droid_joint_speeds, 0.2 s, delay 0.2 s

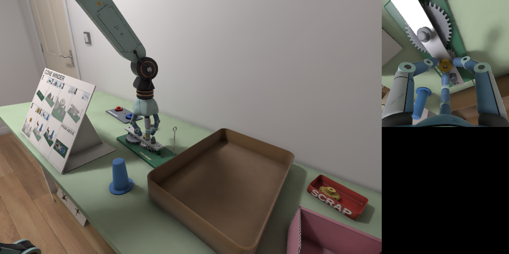R joints 25 40 97 4 38 44, 464 -229 73, 0 0 -100, 30 -95 0, 36, tips 0 -26 147, 23 13 146, -23 13 146. Torso joints 296. Base. Camera 3 -645 403, 81 40 -43, 47 -88 8

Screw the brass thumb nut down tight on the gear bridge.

[0.00, 0.01, -0.01, 0.00, 0.00, 0.00, 0.77, 0.000, 0.029, 0.002, -0.028, -0.017, 0.000, 0.025, -0.015, 0.000, 0.000, 0.000, 0.000, 0.00]
